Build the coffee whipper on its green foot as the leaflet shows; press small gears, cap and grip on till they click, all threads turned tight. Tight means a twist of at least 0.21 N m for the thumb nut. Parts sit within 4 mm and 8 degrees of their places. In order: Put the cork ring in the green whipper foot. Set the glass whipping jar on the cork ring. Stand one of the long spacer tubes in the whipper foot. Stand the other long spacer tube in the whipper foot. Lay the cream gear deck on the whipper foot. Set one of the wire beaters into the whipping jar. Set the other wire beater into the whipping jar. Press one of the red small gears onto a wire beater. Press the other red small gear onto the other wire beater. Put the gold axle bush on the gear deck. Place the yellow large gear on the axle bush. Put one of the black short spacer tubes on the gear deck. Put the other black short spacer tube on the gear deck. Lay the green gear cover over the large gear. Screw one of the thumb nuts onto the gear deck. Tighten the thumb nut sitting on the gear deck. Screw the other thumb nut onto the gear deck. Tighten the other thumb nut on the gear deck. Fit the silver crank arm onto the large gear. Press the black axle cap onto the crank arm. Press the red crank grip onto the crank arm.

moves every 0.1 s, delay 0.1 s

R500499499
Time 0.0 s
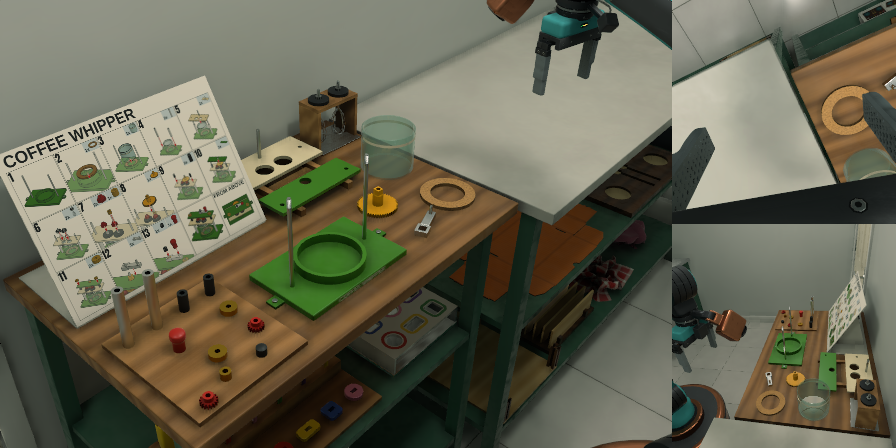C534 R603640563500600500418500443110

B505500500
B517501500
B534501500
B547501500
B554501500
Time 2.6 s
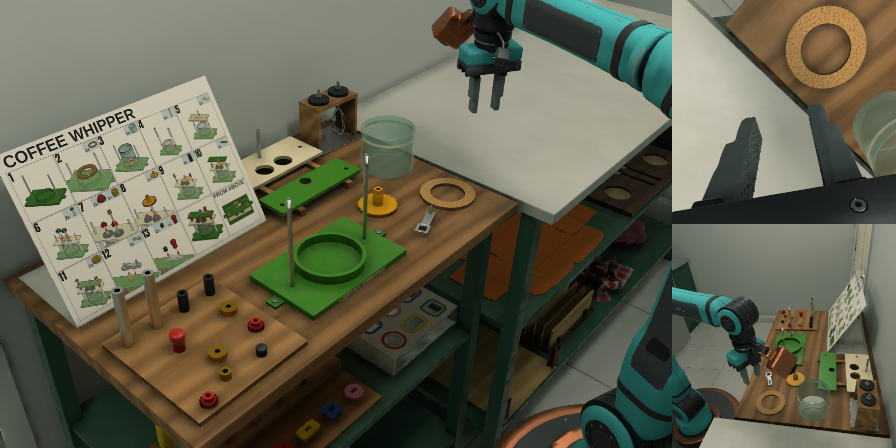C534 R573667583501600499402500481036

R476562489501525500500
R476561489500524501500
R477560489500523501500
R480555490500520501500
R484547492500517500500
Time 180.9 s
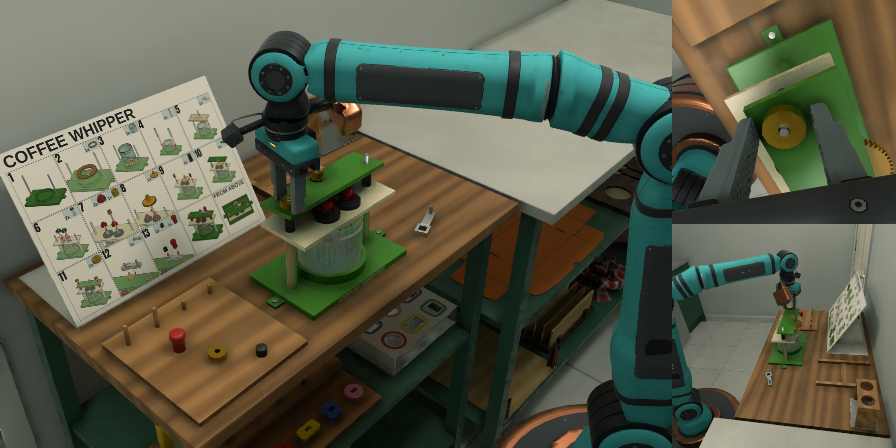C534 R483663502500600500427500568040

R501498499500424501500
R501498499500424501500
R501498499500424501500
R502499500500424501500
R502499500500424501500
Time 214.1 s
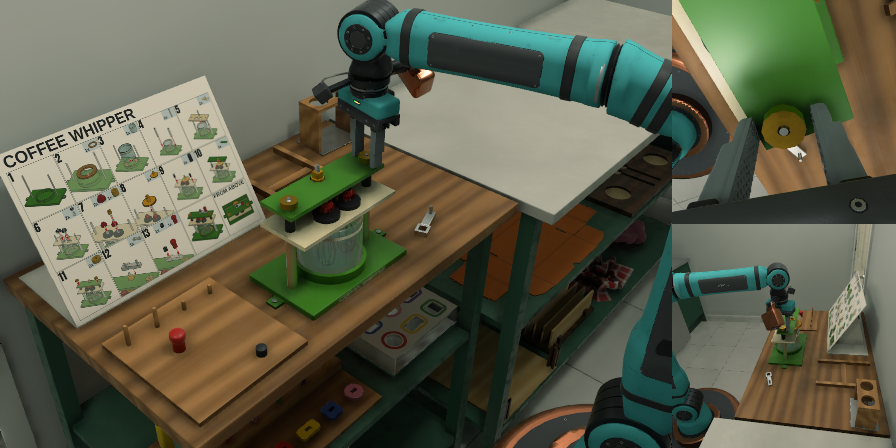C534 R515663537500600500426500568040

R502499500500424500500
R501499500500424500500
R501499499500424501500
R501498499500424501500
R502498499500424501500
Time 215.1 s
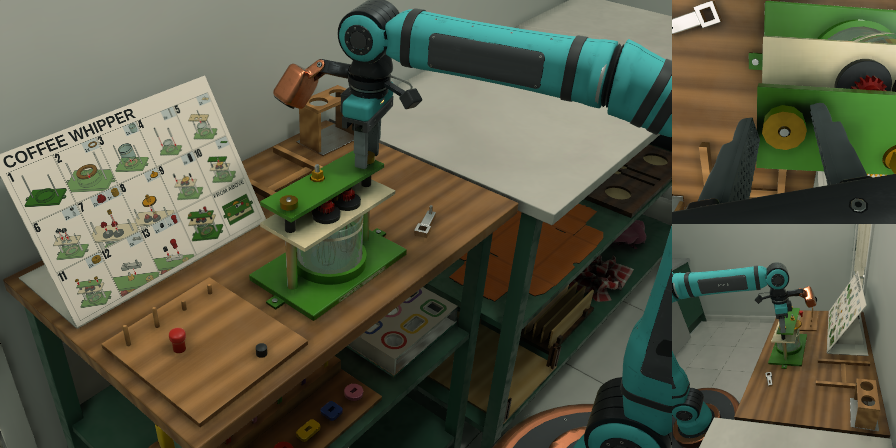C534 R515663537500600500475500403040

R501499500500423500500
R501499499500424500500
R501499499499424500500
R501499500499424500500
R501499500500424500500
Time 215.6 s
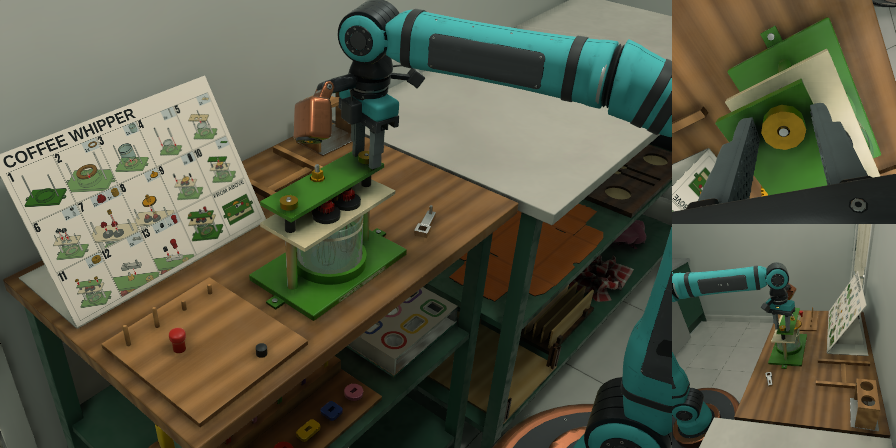C534 R515663537500600500570500429040

R501499500500424500500
R502498499500424500500
R501498499500424499500
R501499500500428499500
R501499500500447499500
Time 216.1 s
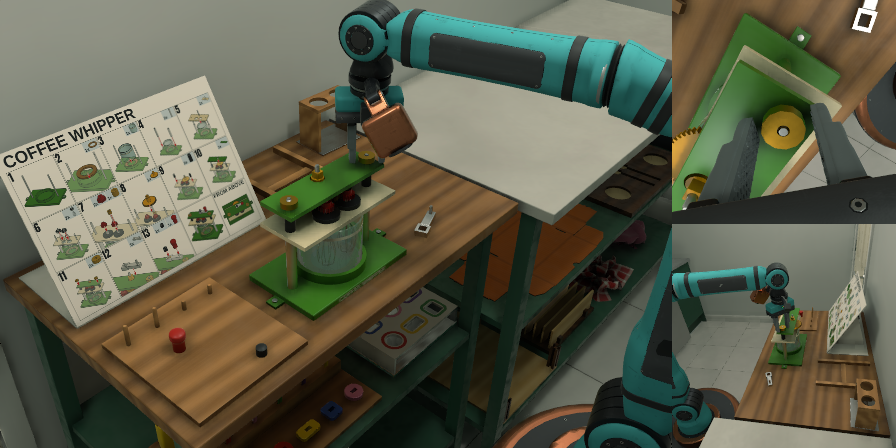C534 R515663537499600500597501523040

R501499500500469500500
hold
R502499499500496500478
hold
hold
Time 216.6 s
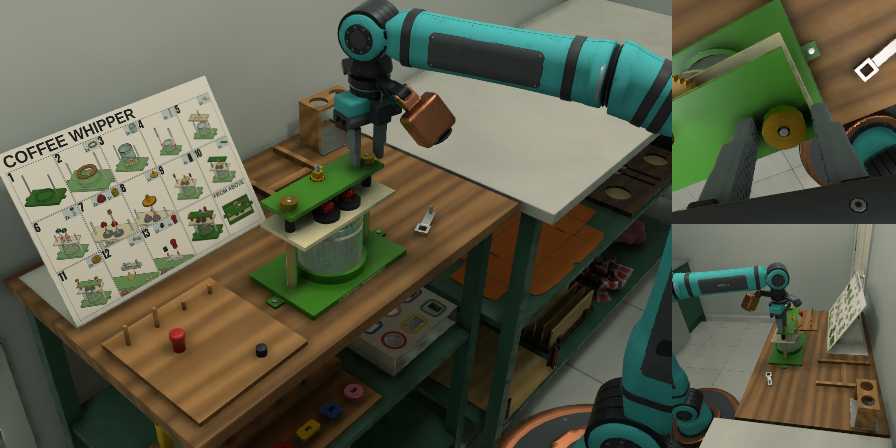C534 R515663537500600500582500557040

hold
R501498500
hold
hold
hold
R501498500501504500500
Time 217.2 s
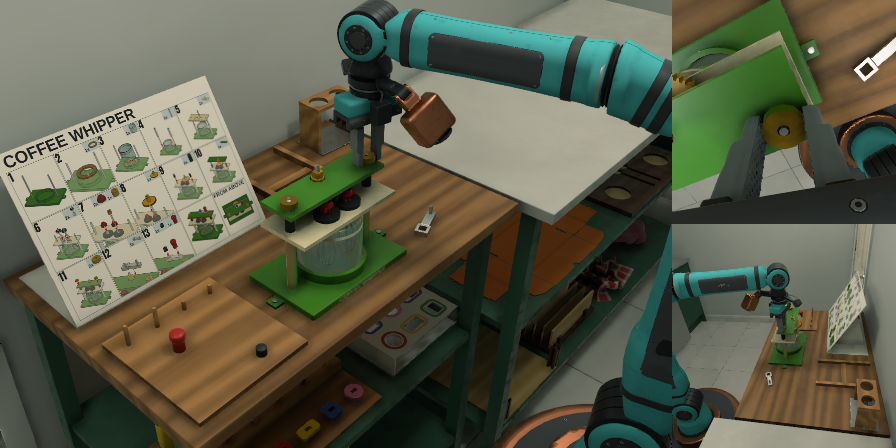C534 R515663537500600500582500557029

R501498500501522500500
R501498500500543500500
R501498500500560500500
R501498500500568500500
R501498500500571500500
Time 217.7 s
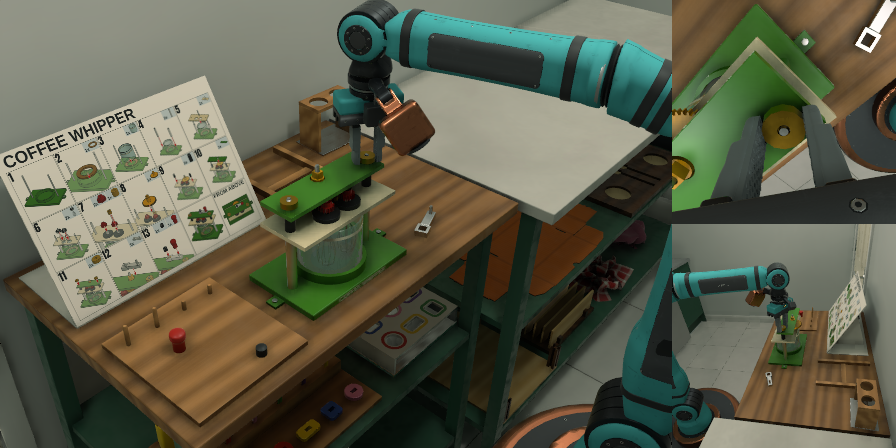C534 R515663537500600500600500507029

R501498500500573500500
R502498500500573500500
R502498500500573500500
R502498500500573500500
R502498500500573500500
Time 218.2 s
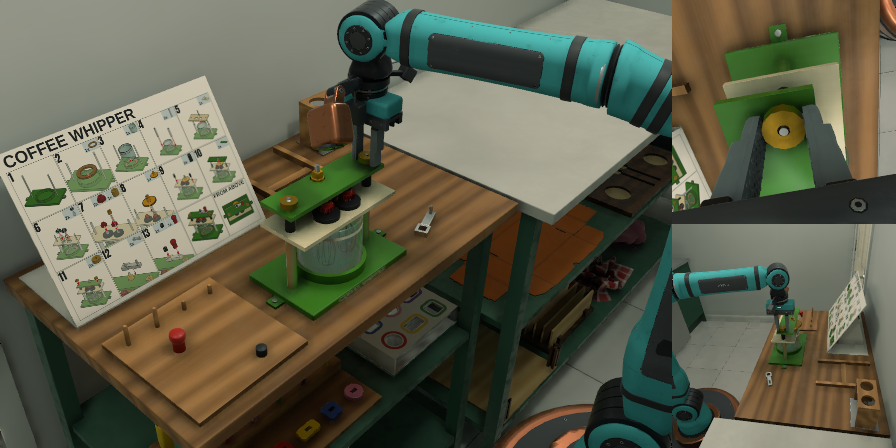C534 R515663537500600500562500421029

R502498500500573500500
R502498500500573500500
R502498500500573500500
R502498500500573500500
R502498500500572500500
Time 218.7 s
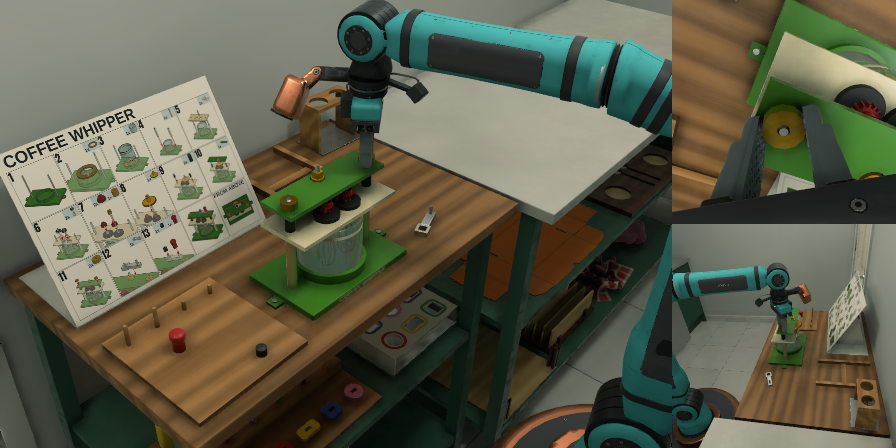C534 R515663537500600500468500405029

R502498499500572500500
R502498499500572500500
R502498499500573500500
R502498499500573500500
R502498499500573500500
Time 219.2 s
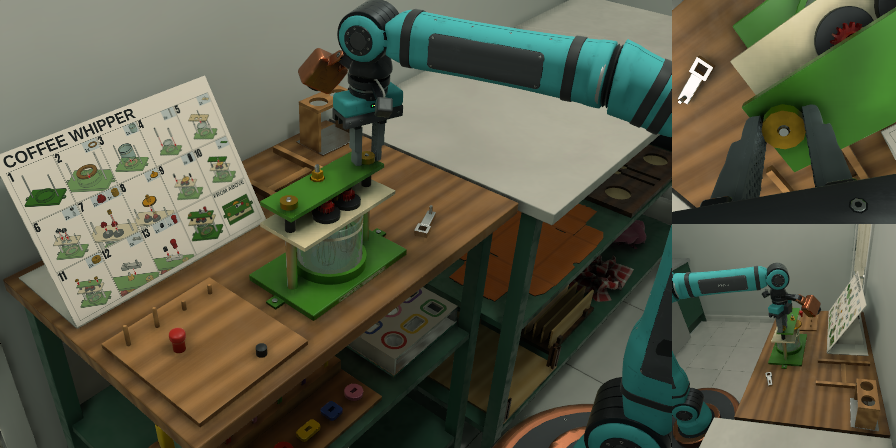C534 R515663537500600500404500474029

R502498499500573500500
R502498499500572500500
R501498499500572500500
R501498499500572500500
R501498499500573500500
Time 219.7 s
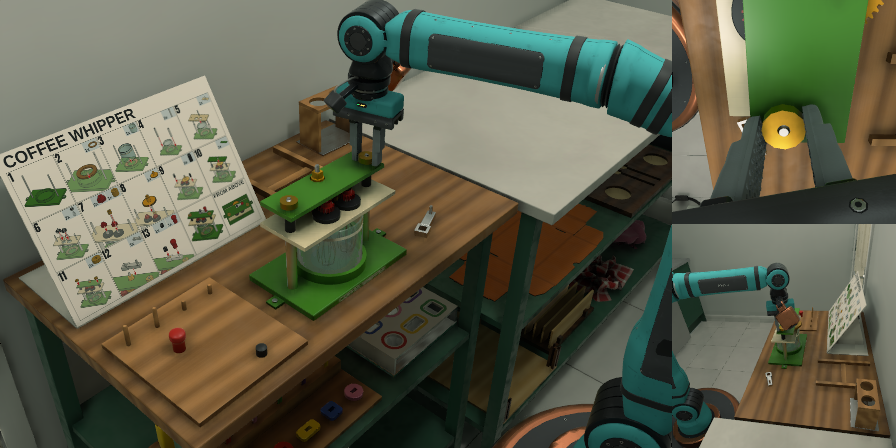C534 R515663537500600500424500565029

R501498499500573500500
R501498499500573500500
R501497499500569500500
R501497500500551500500
hold
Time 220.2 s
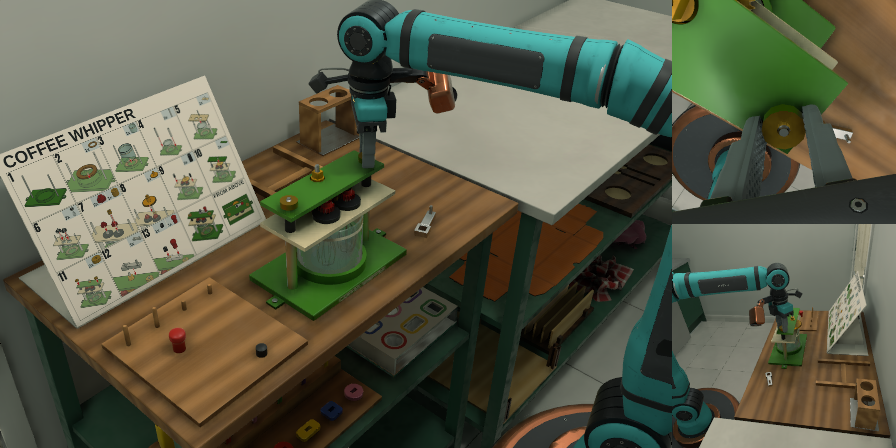C534 R515663537500600500507500600029

hold
R501497500500504500500
hold
hold
hold
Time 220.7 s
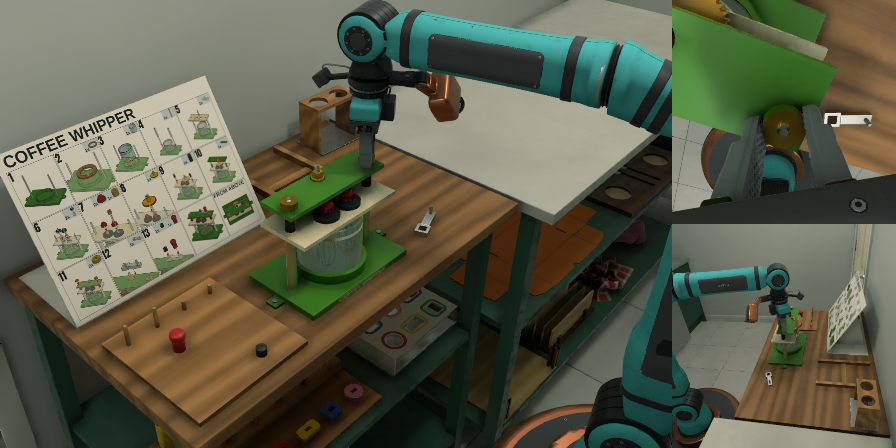C534 R515663537500600500518500598029

R501497500500500500512
hold
hold
hold
R501500499500498501500
R501500499500492501500
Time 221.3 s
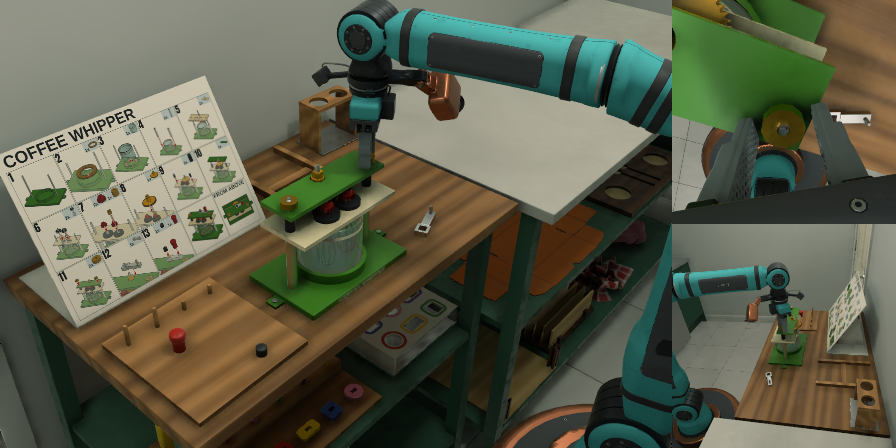C534 R515663537500600500517500598041

R501500499500481500500
R501500499500463500500
R501500500500445500500
R501499500500433500500
R502499500500427500500
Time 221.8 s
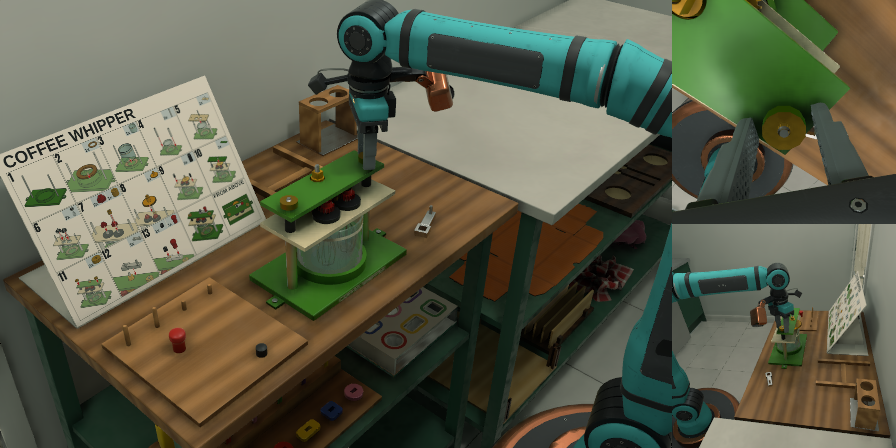C534 R515663537500600500468500595041

R502498499501425500500
R502499499501424501500
R501499499500424501500
R501499500500424501500
R501499500500424500500
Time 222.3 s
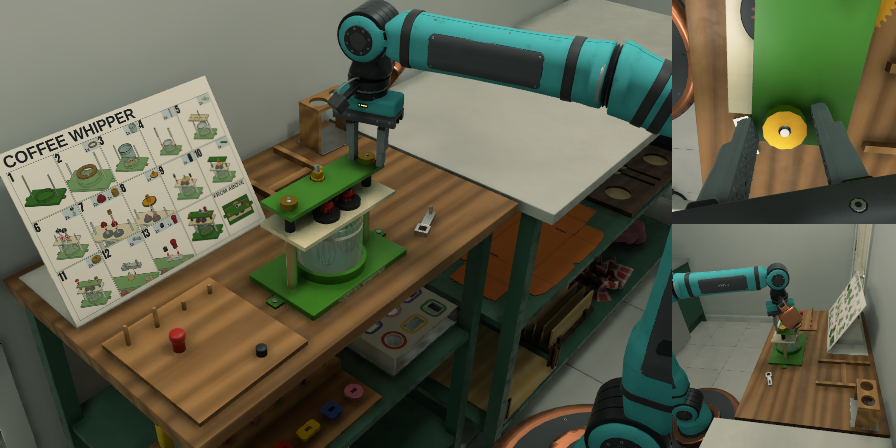C534 R515663537500600500401500512041

R501498500500424501500
R501498499500424501500
R501499499500424501500
R502499499500424501500
R502499500500424500500
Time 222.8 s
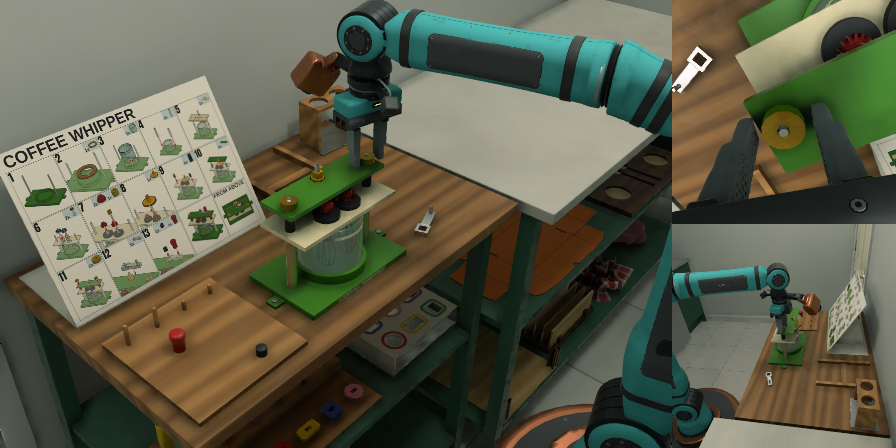C534 R515663537500600500430500428041

R502499500500424500500
R501499500500424500500
R501499500500423500500
R501498500500423500500
R501498500499424500500
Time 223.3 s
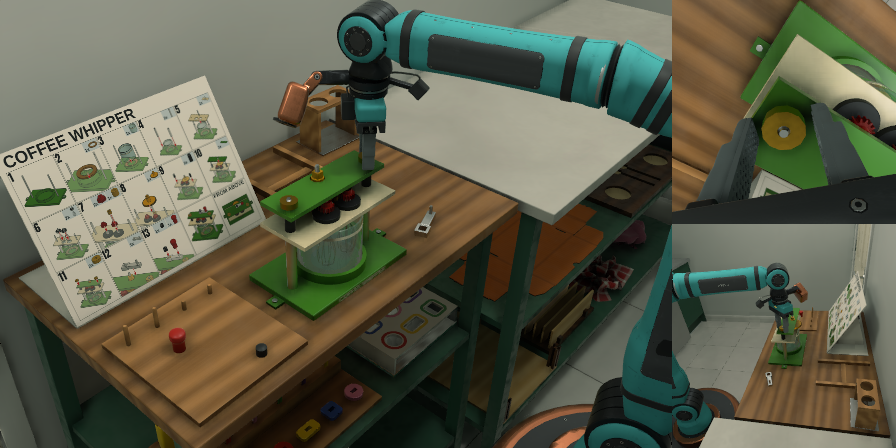C534 R515663537500600501526501403041

R501499500499424500500
R501499500499424500500
R501499499500424500500
R501499499500424500500
R501499499500424500500
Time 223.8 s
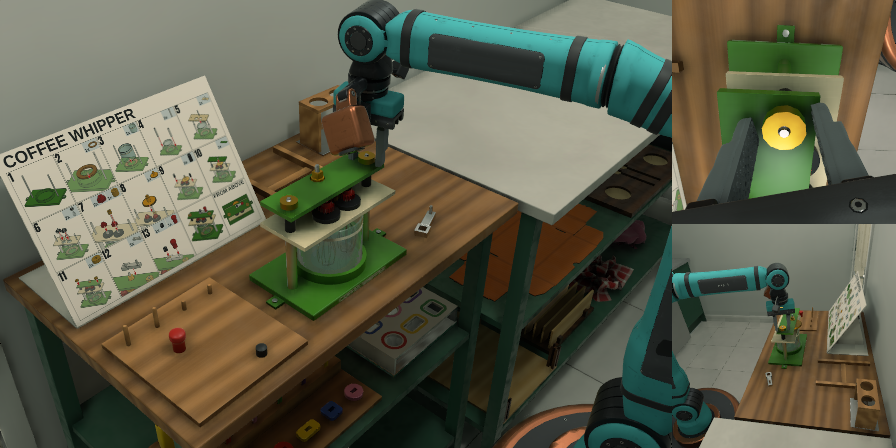C534 R515663537500600500596501472041

R501499500500424500500
R501499500500428500500
R501499500500447500500
R501498500500469499500
hold
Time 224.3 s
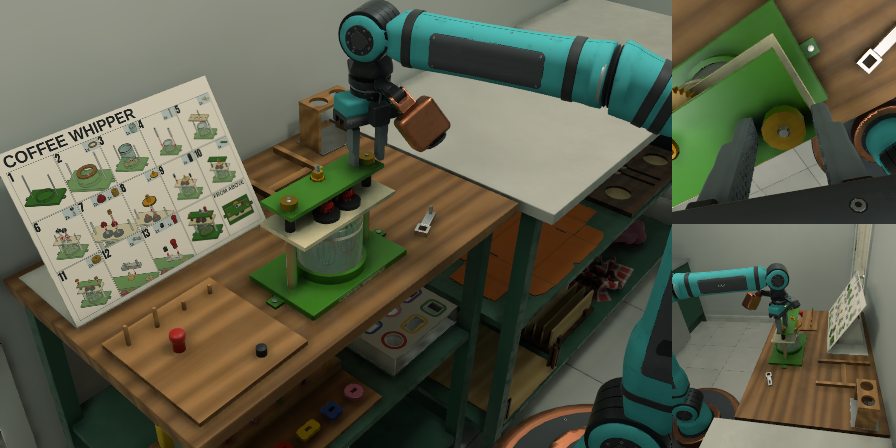C534 R515663537499600500584501554041

R502499499501496499478
R502499499
hold
R502499499500500500500
R502499499500504500500
R502499499500522500500
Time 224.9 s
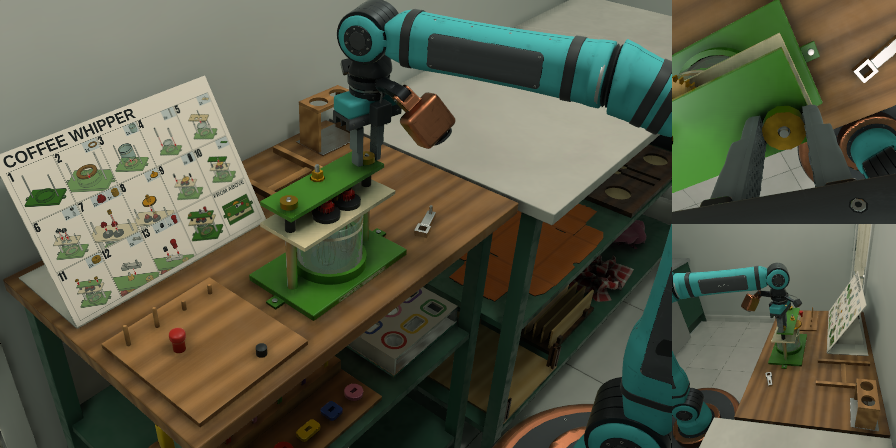C534 R515663537500600500583500556029

R502499499500543500500
R502499499500561500500
R502499499500569500500
R502499499500572500500
R501499499500573501500
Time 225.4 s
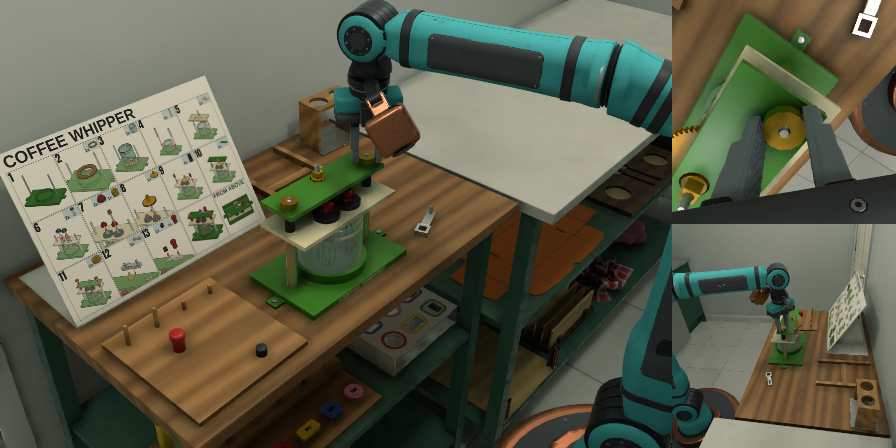C534 R515663537500600500599500488029

R501499499500573501500
R501499499500574501500
R501499499500573501500
R501499499500573501500
R501499499500573501500
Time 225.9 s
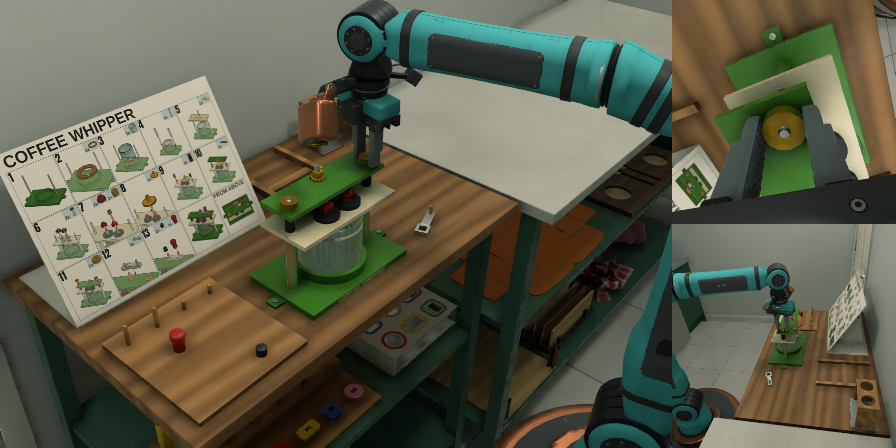C534 R515663537500600500545500411029

R501499499500573501500
R501498499500573500500
R501498500500572500500
R501498500500572500500
R501498500500573500500
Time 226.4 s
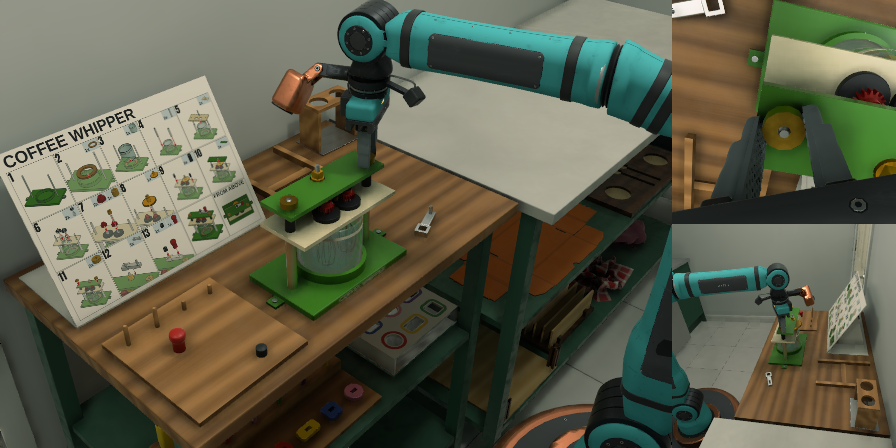C534 R515663537500600500451500413029

R501498500500573500500
R501498500501573500500
R501498500501573500500
R501498500501573500500
R501498500501572500500
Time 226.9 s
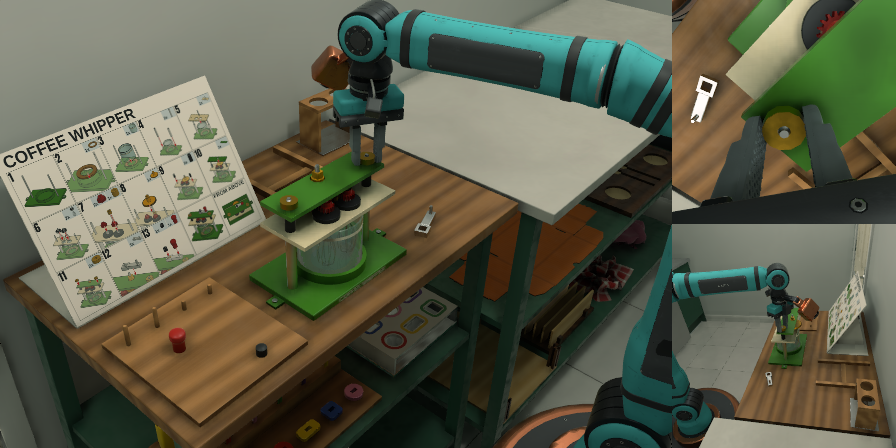C534 R515663537500600499400500493029

R501498500500572500500
R502498500500572500500
R502498500500573500500
R502498500500573499500
R502498500500573499500
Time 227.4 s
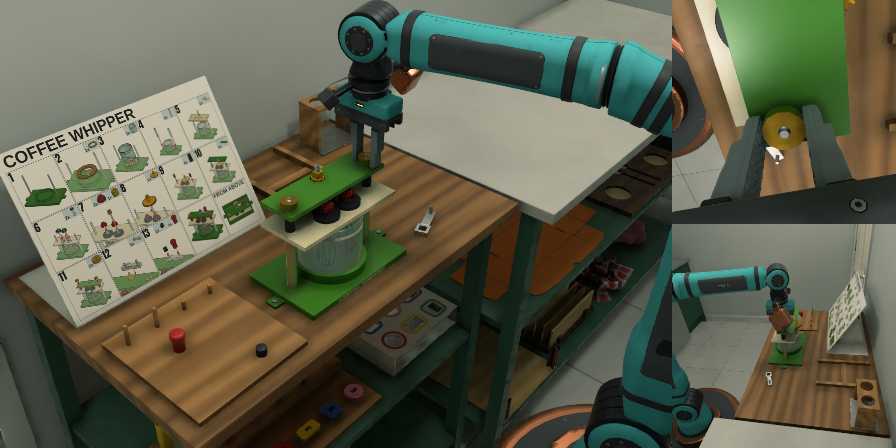C534 R515663537499600500439500579029

R502498500500573499500
R502498500500569500500
R502498500499551500500
hold
hold
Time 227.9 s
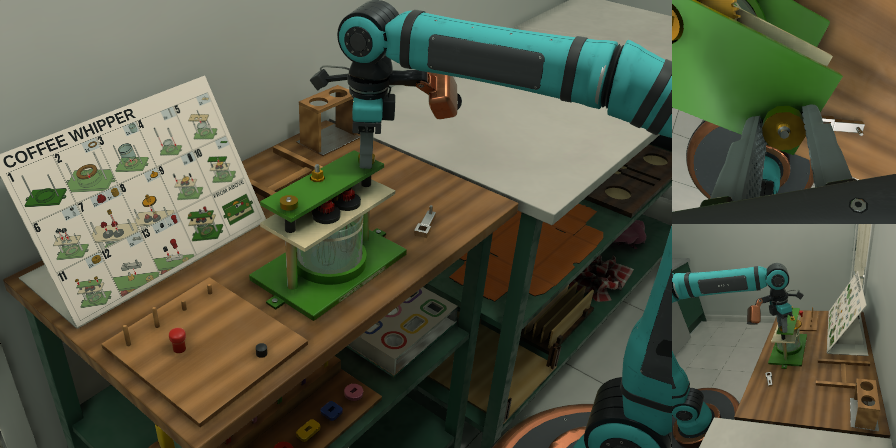C534 R515663537500600500515500599029

hold
hold
hold
R502498499500500500512
hold
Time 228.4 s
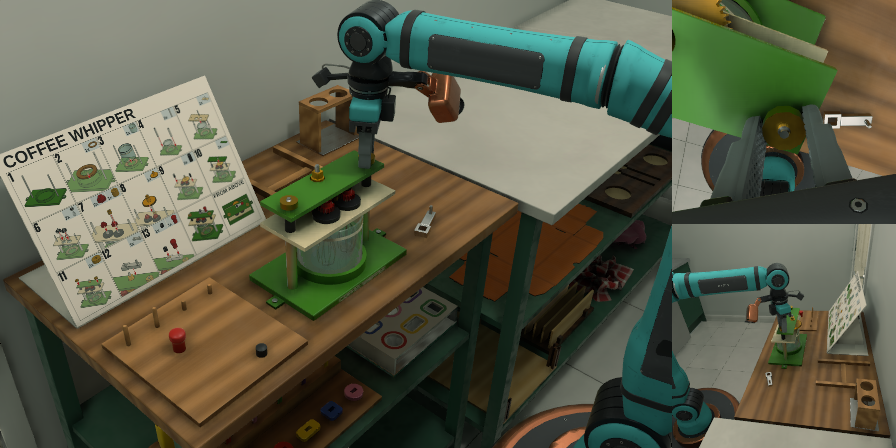C534 R515663537500600500518500598040

hold
R501499500
R501499500500498500500
R501499500500492500500
R501500500500481500500
R501500499500463500500
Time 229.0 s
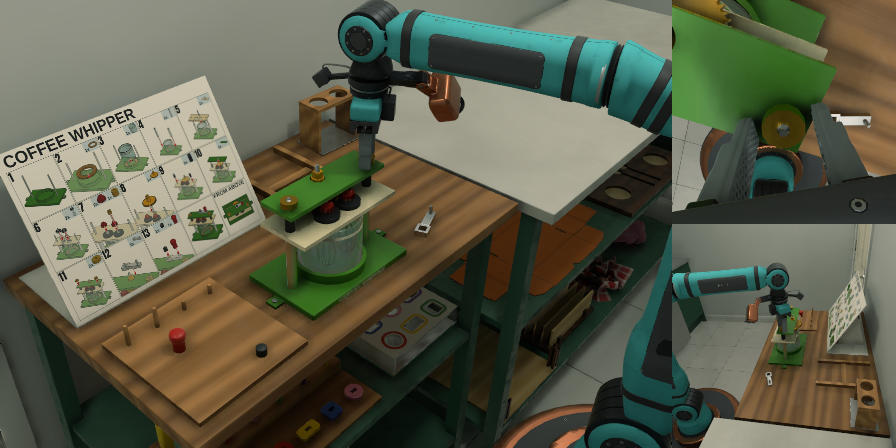C534 R515663537500600500514500599041

R501500499500445500500
R501499499500432500500
R501498500500426500500
R502498500500424500500
R502499500500423500500
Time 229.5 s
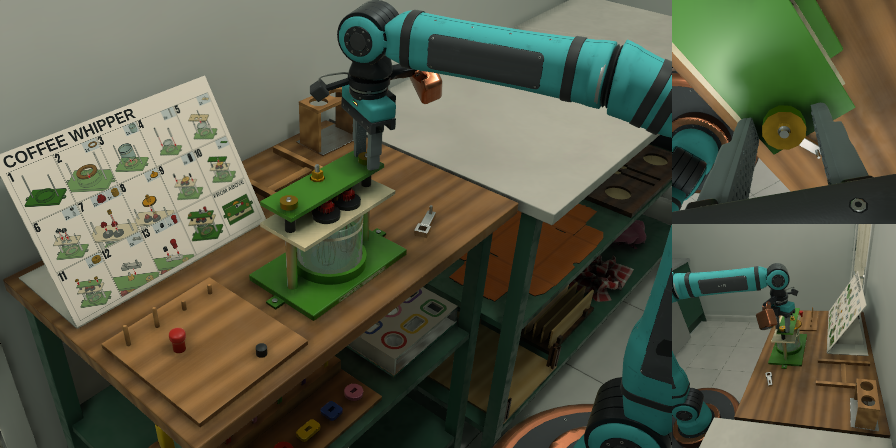C534 R515663537500600500433500574041

R502499499500423501500
R501499499500423501500
R501499499500423501500
R501499500501423501500
R501499500501424501500
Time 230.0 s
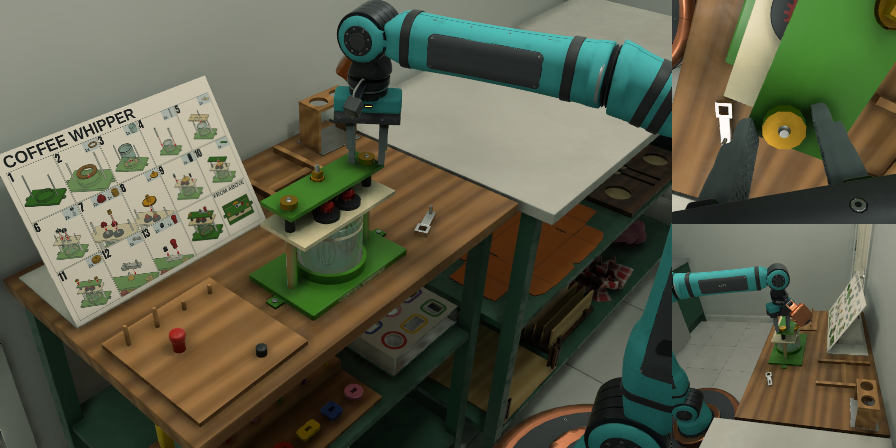C534 R515663537500600499401500490041

R502498500500424501500
R502498499500424500500
R501499500500423500500
R501499500500423500500
R501499500500423500500
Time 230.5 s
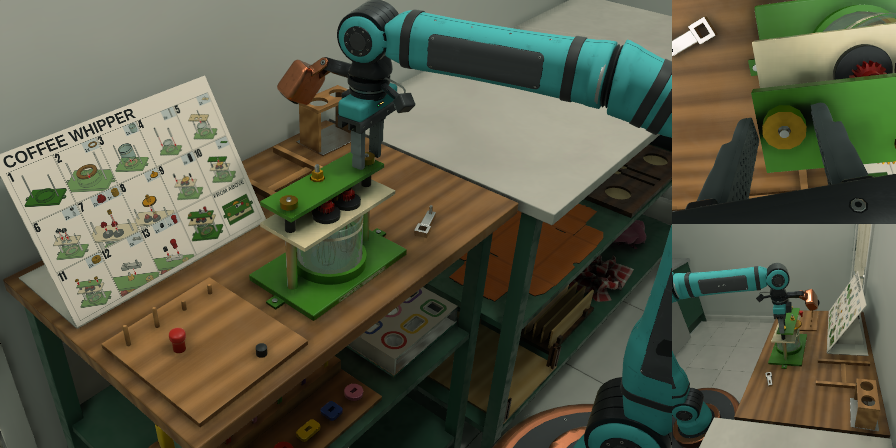C534 R515663537500600500458500409041

R501499500499423500500
R501499499499423500500
R501499499499423500500
R501499499500424500500
R502498500500424500500
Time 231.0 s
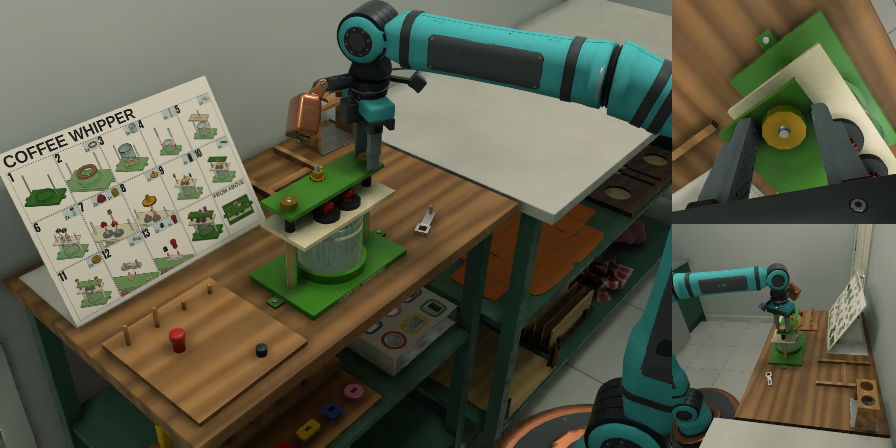C534 R515664537500600500557500418041

R502498500500427500500
R501498500499446500500
R501499500
R501499500500487500500
R501499500500496500478
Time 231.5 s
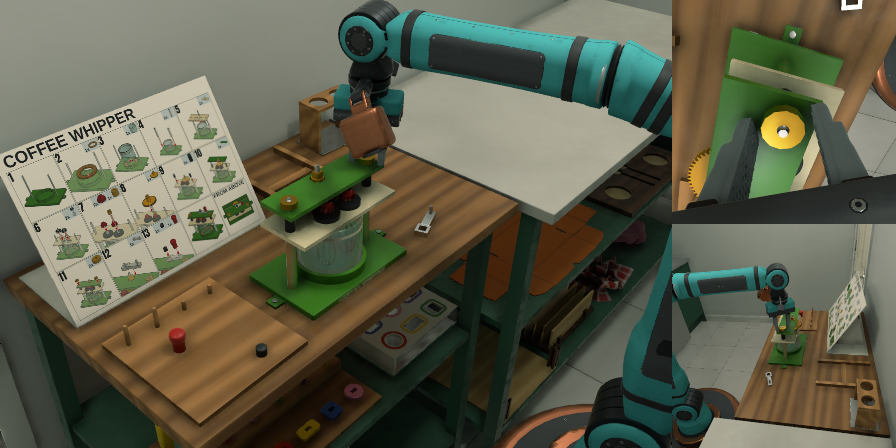C534 R515663537500600500598500480041

hold
R501499499
hold
R501499499500504500500
R501499499500523500500
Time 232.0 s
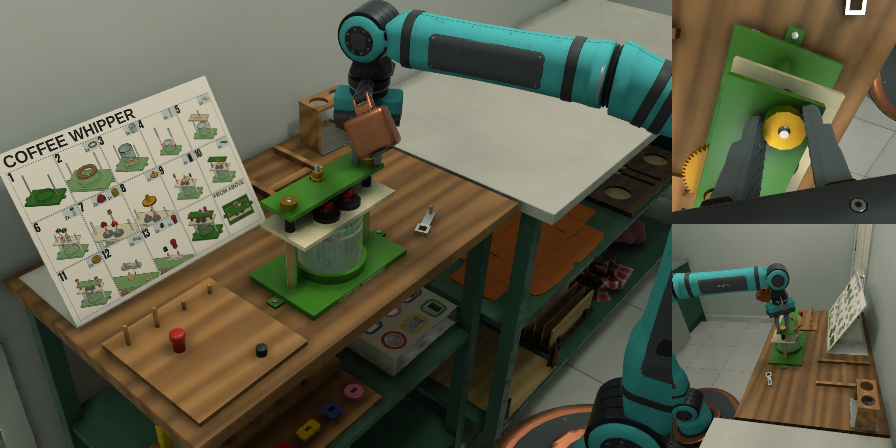C534 R515663537500600500598500481029

R501499499500545500500
R501499499500563500500
R501499499500572500500
R501499499500575500500
R501499499500576500500
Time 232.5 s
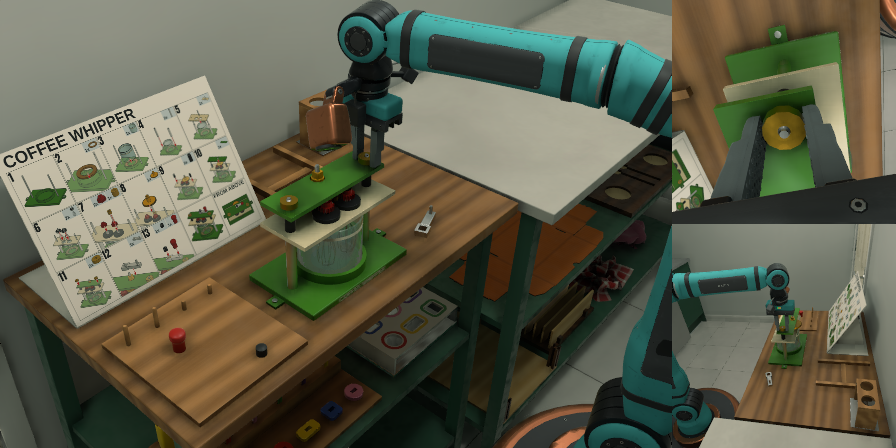C534 R515663537500600500558500419029

R501499499500576500500
R501499499500576500500
R501499500500576501500
R501499500500576501500
R501499500500576501500
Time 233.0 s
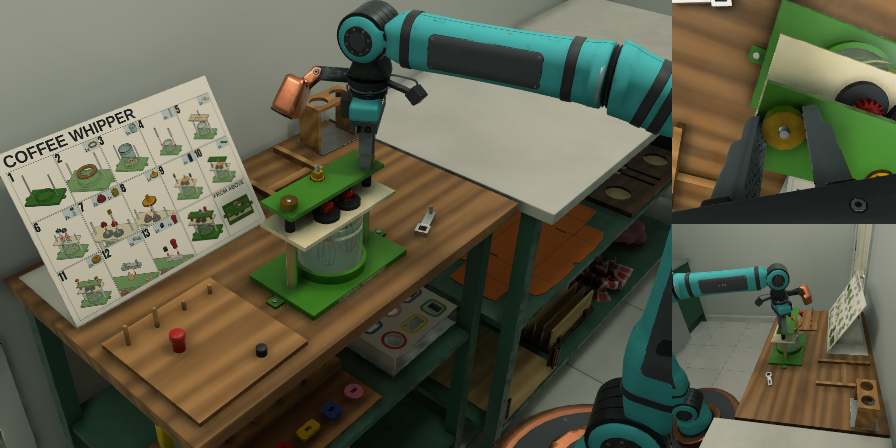C534 R515663537500600500461500408029

R501498500500576501500
R501498500500576500500
R501498500500577500500
R501498500500577500500
R501498500501577500500
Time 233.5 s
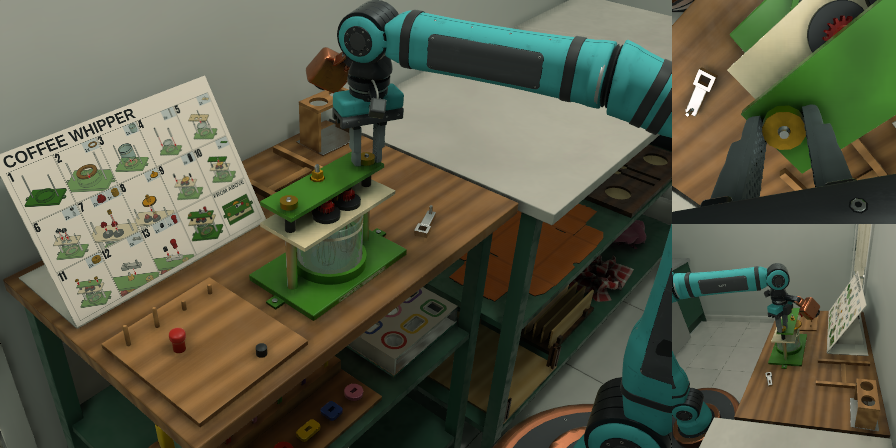C534 R515664537500600499401500487029

R501498500501576500500
R501498500501576500500
R502498500500576500500
R502498500500573500500
R502498500500555500500
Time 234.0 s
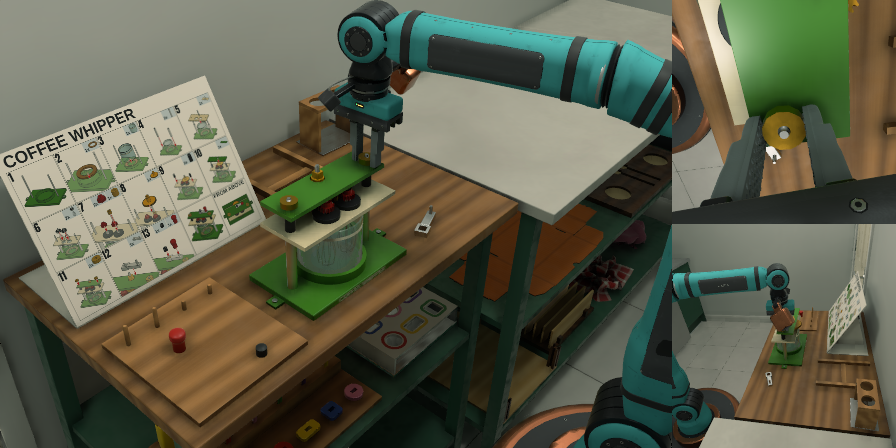C534 R515664537499600500436500577030

hold
hold
hold
hold
hold
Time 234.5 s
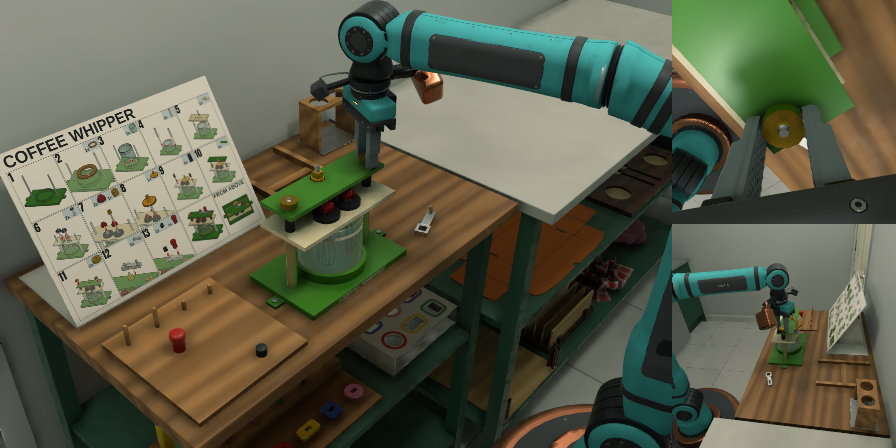C534 R515663537500600500460500592028

R501499500500520500500
R501499499500536500500
R501499499500536500500
R501499500500524500500
hold
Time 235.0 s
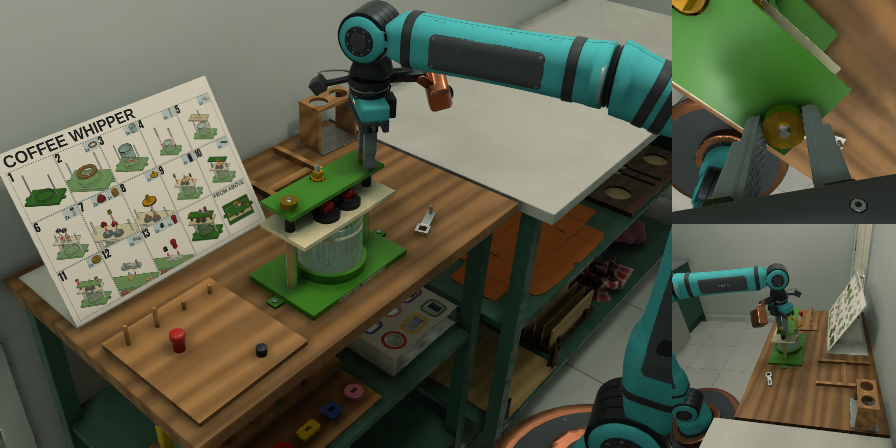C534 R515663537500600500489500599028

hold
hold
hold
R501499500500502500512
hold
hold
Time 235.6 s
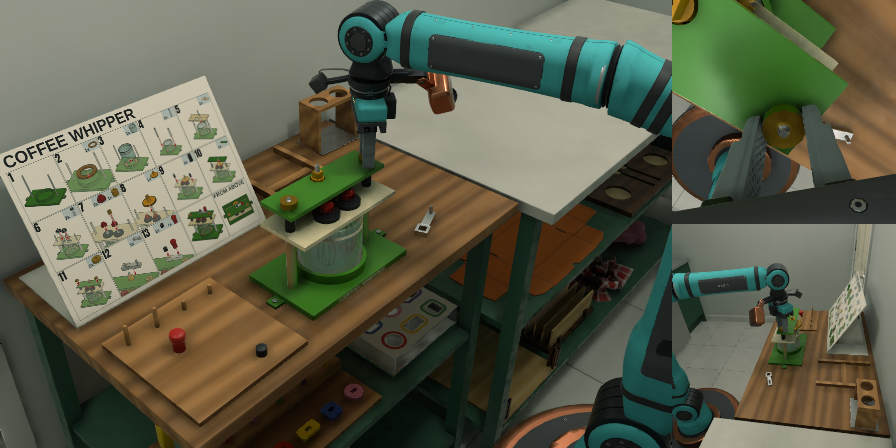C534 R515664537500600500493500600039

R501498499
hold
R502493499
R502486499
R502474500
